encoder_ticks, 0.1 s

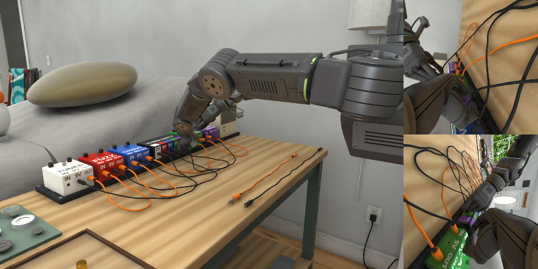R joints 85 33 -98 65 118 -31 -89, 705 -130 859, 64 0 -77, 0 100 0, 0, tips 14 30 91, 16 45 92, 5 37 56, -8 35 50, -18 34 46. L joints 97 -1 -147 51 27 16 48, 701 -21 803, 61 0 -80, 0 100 0, 0, tips 16 -31 90, 16 -46 92, 6 -37 54, -8 -36 49, -18 -34 44. Torso joints 625. Base. Camera -17 787 1135, 59 -77 -25, -79 -61 -1
3020,2423,935,2788,3388,1697,1038,0,14,30,91,16,45,92,5,37,56,-8,35,50,-18,34,46,3155,2042,373,2629,2358,2235,2597,0,16,-31,90,16,-46,92,6,-37,54,-8,-36,49,-18,-34,44,625,0,0,2048

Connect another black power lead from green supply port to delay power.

3017,2419,938,2780,3390,1694,1033,0,15,34,89,16,42,90,5,37,56,-8,34,51,-17,34,45,3133,2027,363,2566,2336,2268,2629,0,15,-36,88,16,-41,90,6,-37,54,-8,-36,48,-18,-34,44,625,0,0,2048
